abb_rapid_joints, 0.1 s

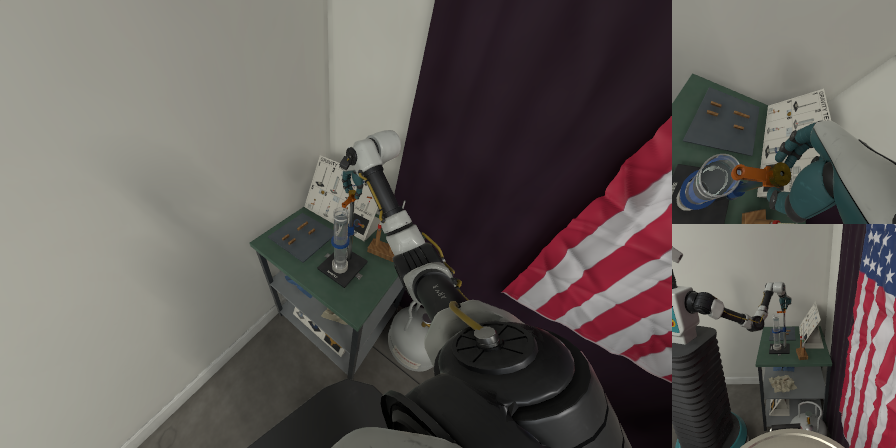R joints 40 34 88 31 -92 1, 565 -451 365, -1 -1 -100, 100 -6 0, 31, tips 15 24 124, 23 69 125, 6 70 125, -10 39 64, -21 39 59. Torso joints 449. Base. Head -33 42. Camera 62 -52 799, 62 -41 -67, -55 -84 0
MoveAbsJ [40.4,34.1,87.7,31.0,-91.7,0.9], vmax, fine, tool0;
g_MoveTo 31.0;
Set_thumb [14.8,23.6,124.1];
Set_index [23.4,69.4,125.1];
Set_middle [6.3,69.8,124.9];
Set_ring [-9.9,39.2,64.3];
Set_little [-21.3,39.1,58.9];
Set_torso [449.4];
Set_base [0.0,0.0,0.0];
Set_head [-33.3,42.0];

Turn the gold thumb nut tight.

MoveAbsJ [45.6,37.9,78.6,49.6,-93.3,-24.5], vmax, fine, tool0;
g_MoveTo 31.2;
Set_thumb [14.9,23.4,124.1];
Set_index [23.4,69.5,125.1];
Set_middle [6.3,70.1,124.9];
Set_ring [-9.9,40.2,65.3];
Set_little [-20.8,38.9,59.3];
Set_base [-0.1,-0.1,0.0];
